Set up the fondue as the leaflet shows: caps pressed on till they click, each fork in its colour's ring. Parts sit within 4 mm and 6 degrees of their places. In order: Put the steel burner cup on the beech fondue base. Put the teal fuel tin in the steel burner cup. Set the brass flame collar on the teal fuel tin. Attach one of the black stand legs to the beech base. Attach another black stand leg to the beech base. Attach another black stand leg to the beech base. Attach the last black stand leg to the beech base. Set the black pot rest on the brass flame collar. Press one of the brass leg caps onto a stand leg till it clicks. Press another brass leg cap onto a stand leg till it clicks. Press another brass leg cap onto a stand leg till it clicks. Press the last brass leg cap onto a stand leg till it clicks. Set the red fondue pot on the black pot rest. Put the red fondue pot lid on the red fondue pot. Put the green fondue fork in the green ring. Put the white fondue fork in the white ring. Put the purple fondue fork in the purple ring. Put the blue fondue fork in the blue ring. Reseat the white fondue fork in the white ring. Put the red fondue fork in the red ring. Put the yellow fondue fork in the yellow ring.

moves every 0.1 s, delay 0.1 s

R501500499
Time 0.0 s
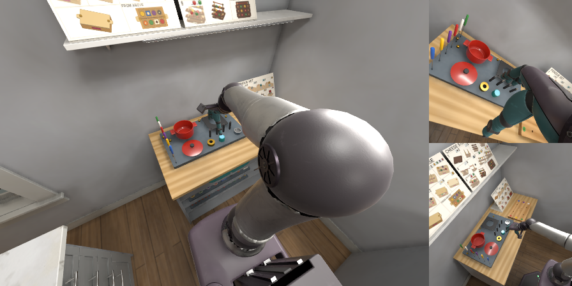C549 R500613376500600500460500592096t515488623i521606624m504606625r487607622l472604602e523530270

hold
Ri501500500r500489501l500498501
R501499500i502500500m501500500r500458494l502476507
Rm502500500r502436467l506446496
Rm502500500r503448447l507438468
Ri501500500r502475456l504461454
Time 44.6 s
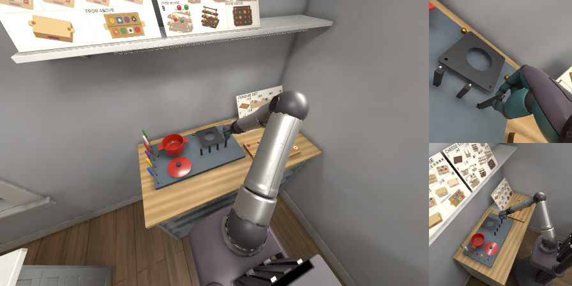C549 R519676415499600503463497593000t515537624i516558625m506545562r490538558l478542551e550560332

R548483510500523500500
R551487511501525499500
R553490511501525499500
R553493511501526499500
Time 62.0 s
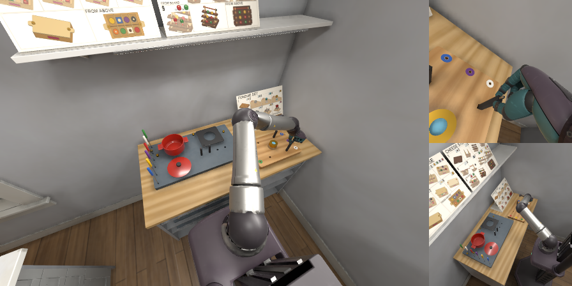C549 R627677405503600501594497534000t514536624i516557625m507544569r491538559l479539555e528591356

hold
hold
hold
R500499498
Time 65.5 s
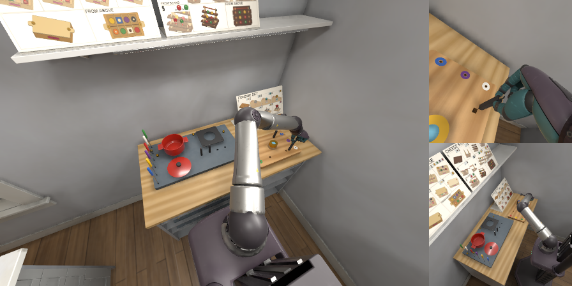C549 R629675405504600502594496533000t514536624i516557625m507544569r491538559l479539555e530590355

R498500499
R496502500
R494503501
R494503501500501500500
R494503501
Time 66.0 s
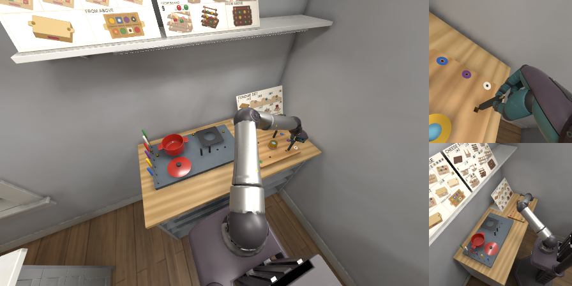C549 R628676406504600502594496533000t514536624i516557625m507544569r491538559l479539555e529590355

R494503500
R496504500500501499500
R497505499
R499506499
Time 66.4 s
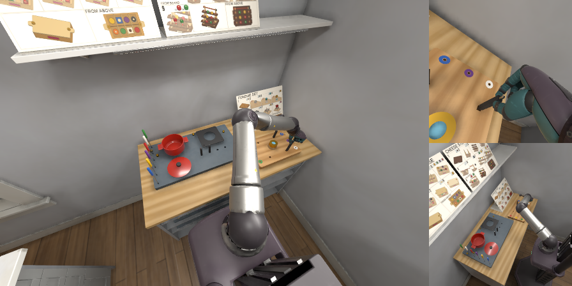C549 R627678406504600502595495532000t514536624i516557625m507544569r491538559l479539555e528591356

R499507499
R499507499
R498508498
R500498499
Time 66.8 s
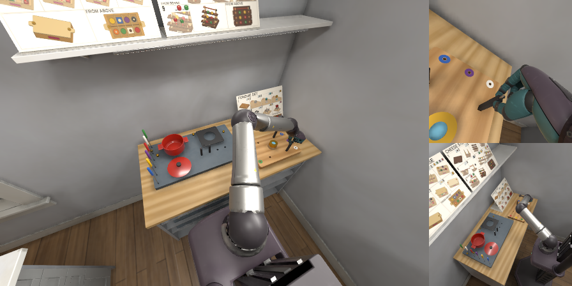C549 R627679406505600502595495531000t514536624i516557625m507544569r491538559l479539555e527593357

R500498499
hold
hold
hold
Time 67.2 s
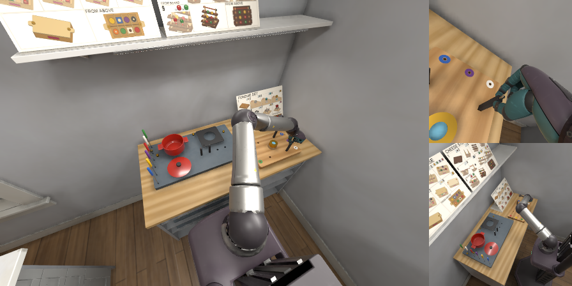C549 R627679406505600502595495531000t514536624i516557625m507544569r491538559l479539555e527593356

hold
R500495498
R501492498
R504489496
R508488494
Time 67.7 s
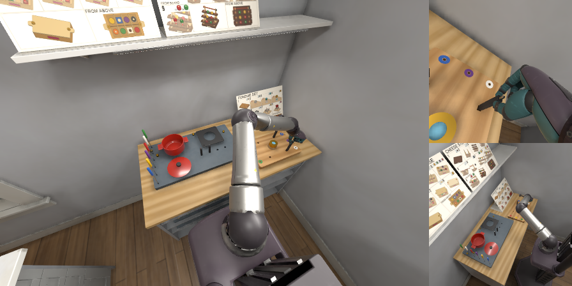C549 R627678406505600502595495531000t514536624i516557625m507544569r491538559l479539555e527592356

hold
R505494496
hold
hold
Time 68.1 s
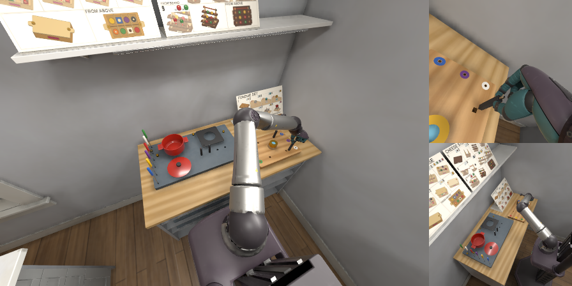C549 R629675405504600502595495531000t514536624i516557625m507544569r491538559l479539555e529590355

hold
R499499499
R498500500
R496501501
R494502501500501500500
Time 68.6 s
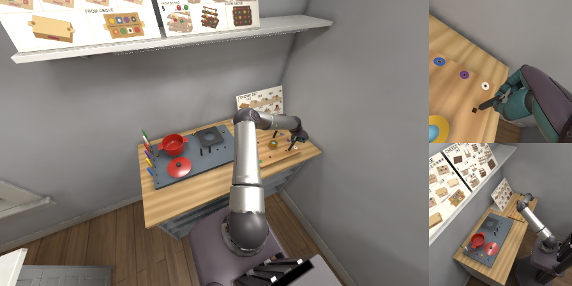C549 R629676405505600502595495531000t514536624i516557625m507544569r491538559l479539555e529590355

R493503501
R493503501
R494503501500501500500
R496504501
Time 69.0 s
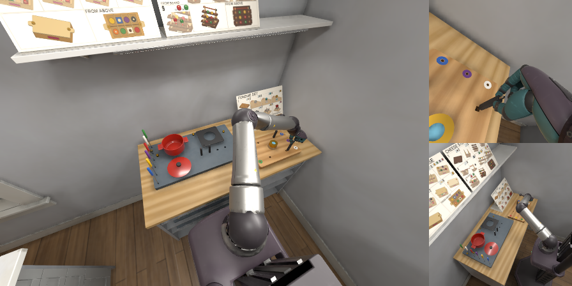C549 R627677406505600502595495530000t514536624i516557625m507544569r491538559l479539555e527591356

R497505500
R499506499
R499506498
R500506498501500499500
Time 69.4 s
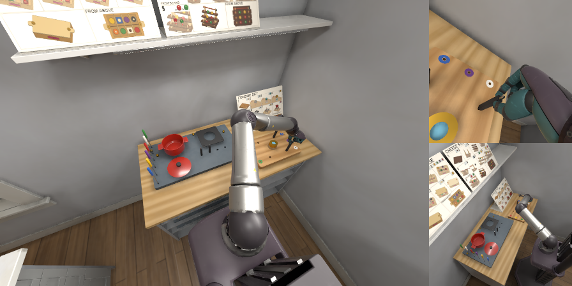C549 R626679406505600501595495530000t514536624i516557625m507544569r491538559l479539555e527593356

R499506498
R499506498
R499506498
R499506498501500499500
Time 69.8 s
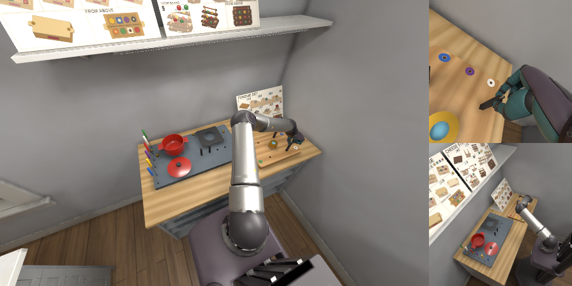C549 R626681406505600502595494530000t514536624i516557625m507544569r491538559l479539555e527594357

R499506498
R499506499
R499505499
R500505499
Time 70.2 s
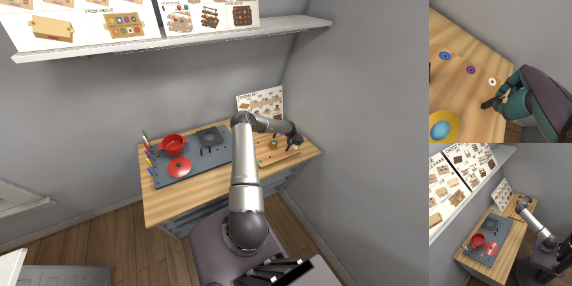C549 R626683406506600503595494530000t514536624i516557625m507544569r491538559l479539555e527595357

R500504499
hold
hold
Rt503519493i503480492
Rt501509497i501491497
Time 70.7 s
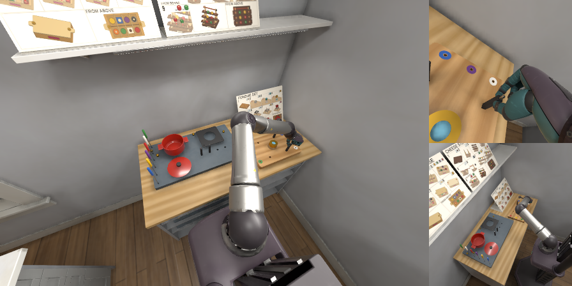C549 R626684406506600503595493530000t514536624i516557625m507544569r491538559l479539555e527596357

R499492498t500499500i499500500
R498482499t499497500i497502500
R492470499500497500500t500496500i499504500
R482464498500494500500t500488500i498514499m500500502r500500502l500500502
